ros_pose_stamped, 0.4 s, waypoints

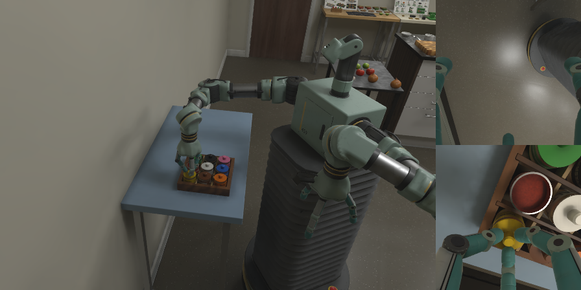R 531 -168 79, 0 0 -100, -82 58 0, 18, tips 0 -16 146, 15 9 146, -16 9 146. L 329 354 264, 0 0 -100, 0 -100 0, 142, tips 0 82 147, 71 -41 147, -71 -41 147. Base. Camera 849 809 908, -34 -75 -57, -92 38 4
right_pose: {position: {x: 0.5310, y: -0.1677, z: 0.0786}, orientation: {x: -0.459, y: 0.889, z: 0.001, w: 0.002}}
right_gripper: {position: 0.0182}
right_thumb: {thumb_x: 0.0000, thumb_y: -0.0157, thumb_z: 0.1462}
right_index: {index_x: 0.0145, index_y: 0.0090, index_z: 0.1462}
right_middle: {middle_x: -0.0161, middle_y: 0.0092, middle_z: 0.1463}
left_pose: {position: {x: 0.3295, y: 0.3540, z: 0.2643}, orientation: {x: 1.000, y: 0.000, z: -0.001, w: 0.000}}
left_gripper: {position: 0.1421}
left_thumb: {thumb_x: 0.0000, thumb_y: 0.0820, thumb_z: 0.1466}
left_index: {index_x: 0.0711, index_y: -0.0410, index_z: 0.1465}
left_middle: {middle_x: -0.0711, middle_y: -0.0410, middle_z: 0.1465}
base: {forward: 0.0000, left: 0.0000, turn_left: 0.000}

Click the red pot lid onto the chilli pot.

right_pose: {position: {x: 0.5093, y: -0.2344, z: 0.1066}, orientation: {x: -0.459, y: 0.889, z: 0.001, w: 0.002}}
right_gripper: {position: 0.0296}
right_thumb: {thumb_x: 0.0000, thumb_y: -0.0223, thumb_z: 0.1462}
right_index: {index_x: 0.0198, index_y: 0.0113, index_z: 0.1462}
right_middle: {middle_x: -0.0201, middle_y: 0.0112, middle_z: 0.1463}
left_pose: {position: {x: 0.3294, y: 0.3544, z: 0.2642}, orientation: {x: 1.000, y: 0.000, z: -0.001, w: 0.000}}
base: {forward: -0.0001, left: -0.0002, turn_left: 0.000}
